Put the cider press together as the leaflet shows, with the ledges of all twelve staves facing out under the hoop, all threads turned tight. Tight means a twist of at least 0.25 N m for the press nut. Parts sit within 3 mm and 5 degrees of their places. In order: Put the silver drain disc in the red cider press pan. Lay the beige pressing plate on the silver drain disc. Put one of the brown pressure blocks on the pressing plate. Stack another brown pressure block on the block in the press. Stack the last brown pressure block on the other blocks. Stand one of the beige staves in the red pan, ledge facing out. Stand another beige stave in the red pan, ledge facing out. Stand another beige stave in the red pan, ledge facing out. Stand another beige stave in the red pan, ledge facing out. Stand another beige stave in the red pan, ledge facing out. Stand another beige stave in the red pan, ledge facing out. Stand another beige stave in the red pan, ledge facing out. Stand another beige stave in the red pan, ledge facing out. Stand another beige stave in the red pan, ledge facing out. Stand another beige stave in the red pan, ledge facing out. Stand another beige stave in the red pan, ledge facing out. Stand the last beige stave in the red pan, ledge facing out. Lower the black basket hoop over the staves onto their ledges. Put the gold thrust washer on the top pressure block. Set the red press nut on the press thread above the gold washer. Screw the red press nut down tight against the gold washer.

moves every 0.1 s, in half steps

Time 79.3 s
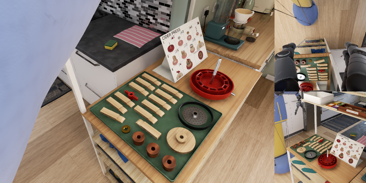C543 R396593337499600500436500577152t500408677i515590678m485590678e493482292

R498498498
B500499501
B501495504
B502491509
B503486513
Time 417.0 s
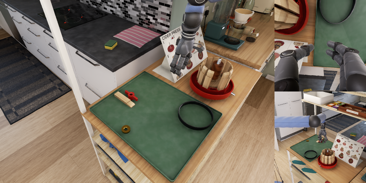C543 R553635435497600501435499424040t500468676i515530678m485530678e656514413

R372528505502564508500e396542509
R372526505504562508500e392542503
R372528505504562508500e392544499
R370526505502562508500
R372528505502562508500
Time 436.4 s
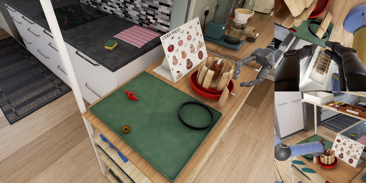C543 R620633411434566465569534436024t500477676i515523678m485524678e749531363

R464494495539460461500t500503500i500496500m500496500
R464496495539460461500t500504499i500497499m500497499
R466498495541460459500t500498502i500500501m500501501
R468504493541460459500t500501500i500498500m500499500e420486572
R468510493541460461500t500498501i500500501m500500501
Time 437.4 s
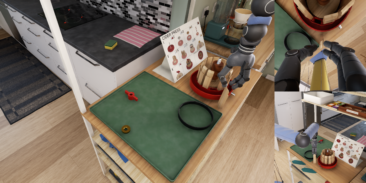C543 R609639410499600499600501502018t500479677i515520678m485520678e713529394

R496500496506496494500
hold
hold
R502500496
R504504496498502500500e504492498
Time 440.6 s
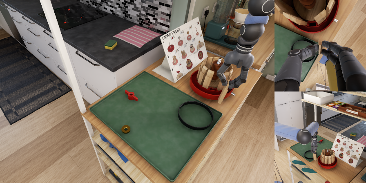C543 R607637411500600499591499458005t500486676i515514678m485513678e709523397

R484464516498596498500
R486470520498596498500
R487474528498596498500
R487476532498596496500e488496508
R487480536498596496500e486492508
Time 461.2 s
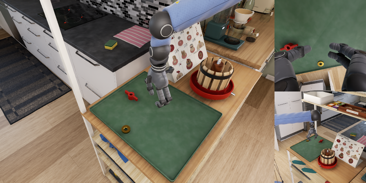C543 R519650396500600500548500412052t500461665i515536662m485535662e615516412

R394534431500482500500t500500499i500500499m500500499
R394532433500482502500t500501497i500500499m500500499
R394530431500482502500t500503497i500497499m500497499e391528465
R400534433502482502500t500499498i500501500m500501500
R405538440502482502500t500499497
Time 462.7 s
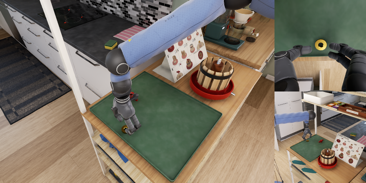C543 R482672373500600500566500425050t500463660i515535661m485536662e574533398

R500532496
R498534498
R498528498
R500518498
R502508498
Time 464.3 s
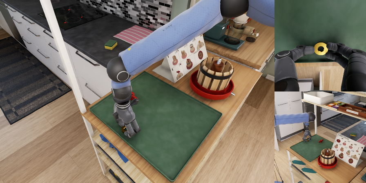C543 R482679373499600500566500425033t500472659i515527660m485527661e573538397

Rt500502498i500498498m500498498
Rt500503499i500497499m500497499
Rt500503499
Rt500504499m500496499
Ri500496499
Rt500505499m500495499
R500494498
R500476498t500506498i500495498m500494498e492484500
R504456500
R528440513t500507497i500494498
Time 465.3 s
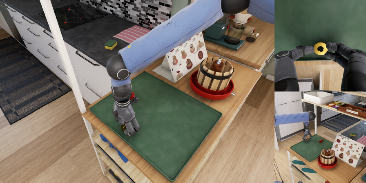C543 R483675373500600500566500425032t500471659i515526660m485526661e574535398

R557432531
R583440550
R595450558
R601458561
R601456561e599458530
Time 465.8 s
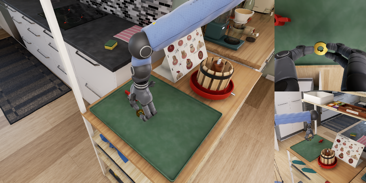C543 R501662384499600500566501425032t500471659i515526660m485526661e597524408

R601458561e595454524
R599456560e598462520
R599456558
R603458559
R603456561500500498500
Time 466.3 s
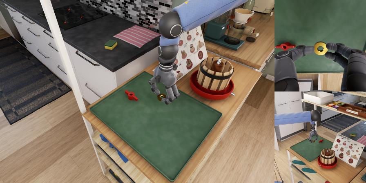C543 R527652400499600500566501425032t500471659i515526660m485526661e626513413

R601456561e600468502
R599456558e600470498
R599456560e600472494
R601456561e600474490
R601458561e596476486
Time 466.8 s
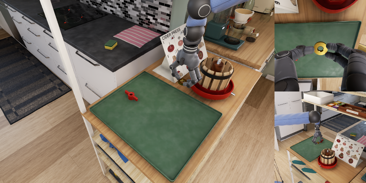C543 R554641417499600500567501425032t500471659i515526660m485526661e653505413

R601456561
R601456561
R601458561500500498500
R599458560e581486478
R601458559e577486476
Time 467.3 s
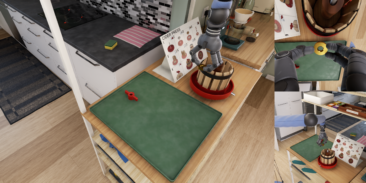C543 R583630436499600500567500425032t500471659i515526660m485526661e679501407

R599458558e575488474
R597462556e565498476
R587466552e557498477
R563486538e534504487
R536506519e514512496
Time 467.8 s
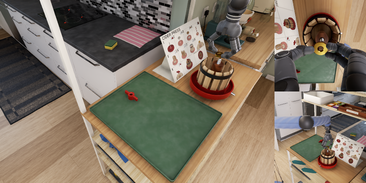C543 R605622449499600500567501425032t500471659i515526660m485526661e696499401

R514510506e500510502
hold
hold
hold
hold
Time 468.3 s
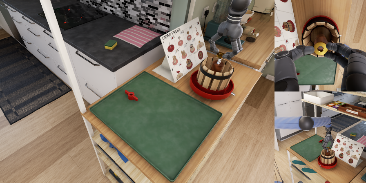C543 R608624451500600500567500425032t500471659i515526660m485526661e696499400

hold
R498498496
R498502496
R498506494500500502500
R500508494
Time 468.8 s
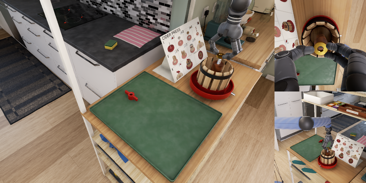C543 R608625451500600500567500425032t500471659i515526660m485526661e696500400

R500508494
R500508496502500500500
R500508496
R500508496
R498506496
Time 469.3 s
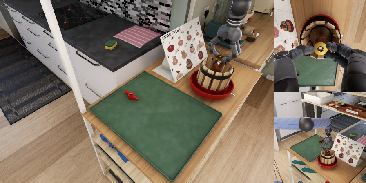C543 R608628451499600501567501425032t500471659i515526660m485526661e697502401

R498506496
R498506496
R500508496
R500508498
R500508498
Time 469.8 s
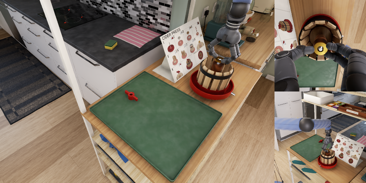C543 R608631451499600501567501425032t500471659i515526660m485526661e696503401

R498508496
R498508496
R498506496
R500506496
R500508496
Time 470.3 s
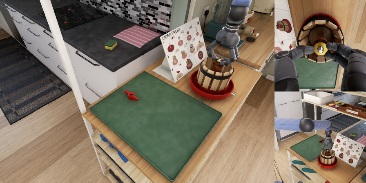C543 R608634451499600501567501425032t500471659i515526660m485526661e696504402

R500508498
R498504498e502518502
R500496496e496502502
R500496496e494496502
Re496500502
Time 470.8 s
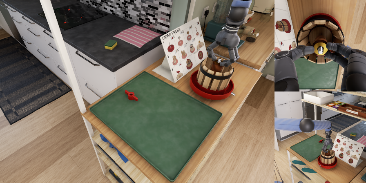C543 R608635451499600501567501425032t500471659i515526660m485526660e696504402

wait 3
Rt500506497i500496499m500495498
Rt500502499i500498500m500498500
Rt500499500i500501500m500501500
Rt500498500i500502500m500502500
Rt500496500i500504500m500504500
Rt500493500i500507500m500507500
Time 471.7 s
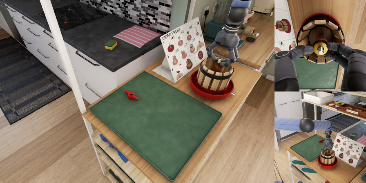C543 R608635451499600501567501425036t500470659i515528661m485528661e696505402

Rt500493501i500508501m500508501
hold
Rt500498501
hold
R498494496
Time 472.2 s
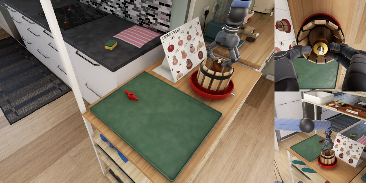C543 R608635451499600501567501425050t500463660i515535661m485535662e696505402

R498476496
R496456496
R476446491500508500500
R448450487500520500500
R412480482500532500500
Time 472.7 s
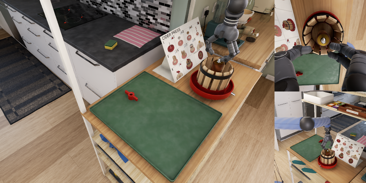C543 R601625449499600501559502419050t500463660i515535661m485535662e694502402

R389514477500540500500e407510536
R377536475498544500500e395516537
R377536475500544500500
R381534473500544500500
R381534473500544502500
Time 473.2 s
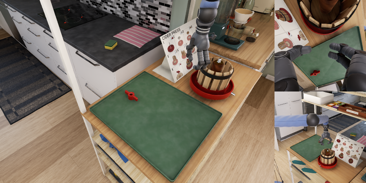C543 R570635443500600500524500403050t500463660i515535661m485535662e668505411

R381534473500546502500e389538521
R379534473502546502500e390534515
R377534473502544500500
R379536473500544500500
R379534475500544502500
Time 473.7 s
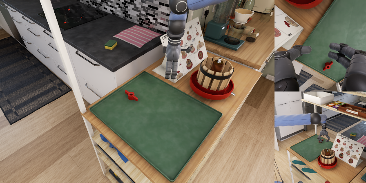C543 R538645437500600499483499402050t500463660i515535661m485535662e638515414

R379536475502544502500
R379536475502544500500e382548491
R379534473502544500500e378548483
R379534473502544502500e380550479
R381536473502544502500e385556471
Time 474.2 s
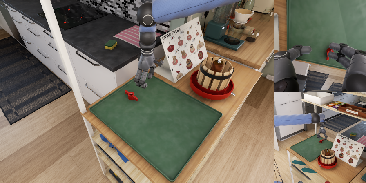C543 R506655431500600499445500416050t500463660i515535661m485536662e608527411

R389540475502542502500e389554465
R401546478502538502500
R434546484502524502500
R470546491502510500500
R496526498
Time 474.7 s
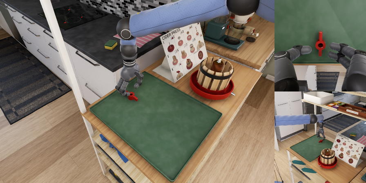C543 R488667428501600500427500431050t500463660i515535661m485536662e586539403

R502508500
R502498498500500502500
hold
hold
R500500498502496500500
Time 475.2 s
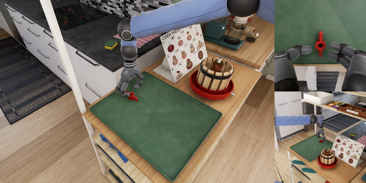C543 R488667428500600500428499431050t500463660i515535661m485536662e586540403

R500504498502492500500
R500512498500492500500
R500524498
R500534498
R500538498
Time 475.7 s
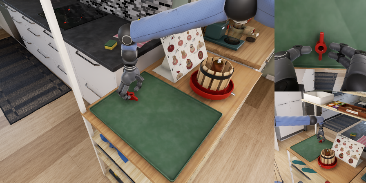C543 R488674428500600499430499428050t500463660i515535661m485536662e585543402

R500532498
R500522496
R500510496
hold
hold
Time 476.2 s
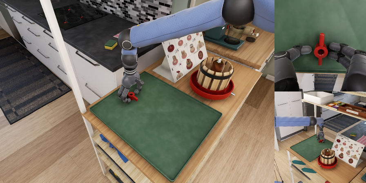C543 R488678428500600500431500428050t500463660i515535661m485536662e584547401

R500496498t500504499i500497499m500497499
Rt500506499i500495499m500495499
Rt500505499
Ri500496499m500497499
Rt500507499i500494499m500494499
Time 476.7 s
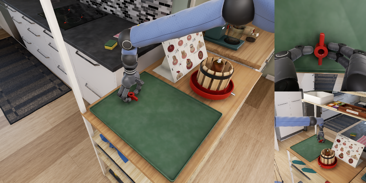C543 R488678428500600500430499428039t500469659i515530660m485531660e584547401

Rt500506500
Rt500504500i500495500m500495500
Rt500497500i500495500m500495500
Rt500497500i500500501m500499500
Rt500504497i500497498m500497498
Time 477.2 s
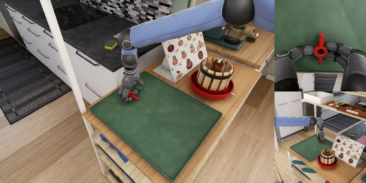C543 R488678428500600500430499428032t500471659i515525660m485525660e584547401

Rt500511495i500493496m500493496
Rt500514493i500489495m500489495
hold
Rt500513494i500488495m500487495
Rt500513495
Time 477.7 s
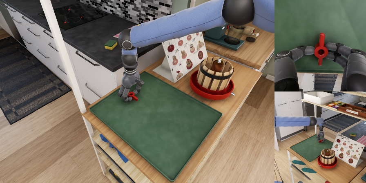C543 R488678428500600500430499428027t500474657i515524659m485524659e584547401

hold
hold
R500474498
R506452498502496500500
R532430505502476500500e533444521
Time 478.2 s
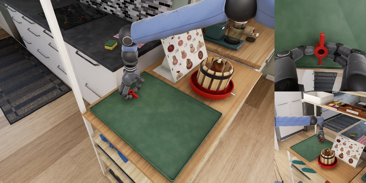C543 R489673428499600501432500426027t500474657i515524660m485524660e586544402

R564424508500450498500e555432529
R592422516498428498500e577424534
R608434519498416498500
R614438521498412500500
R614438519498410498500e592422520
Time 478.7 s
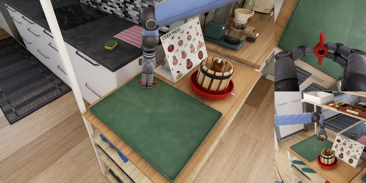C543 R514656433499600501494501400027t500475657i515524660m485524660e608524411

R614438519500410498500e592424514
R612438519500410498500e590424508
R616440519498410498500e594432504
R614440521498410498500e590432498
R616440521498410498500e588432492
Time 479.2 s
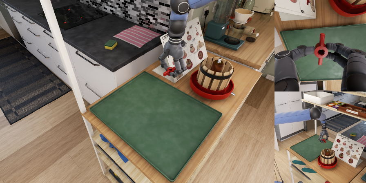C543 R544641439499600501569501427027t500475657i515524660m485524660e634504413

R614442519498410498500e586436488
R614440519500410498500e586440484
R616444519500412498500e587442480
R618448519500412498500
R620452519498412496500
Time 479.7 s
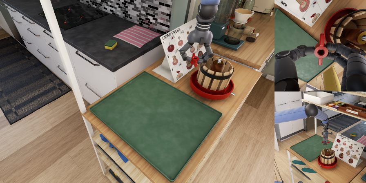C543 R575628445499600501600501499027t500475657i515524660m485524660e660487408

R618460519498414496500
R616466517500416498500
R612472517500420498500e593502476
R604476513500426498500e599532480
R580492510500444498500e578548488
